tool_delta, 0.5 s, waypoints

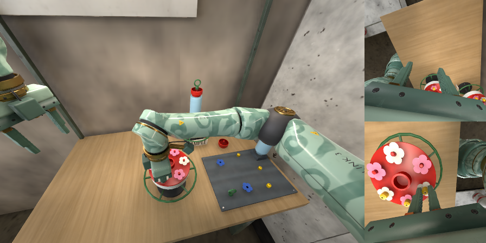R -66 392 211, 0 100 0, 30 0 -95, 14. L -340 224 219, 0 100 1, 31 -1 95, 60. Base. Head 0 38. Camera 540, 0 61 79, 100 0 0

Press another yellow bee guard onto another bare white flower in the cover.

R502499492500500500515 L500501500 B500500500 E499500
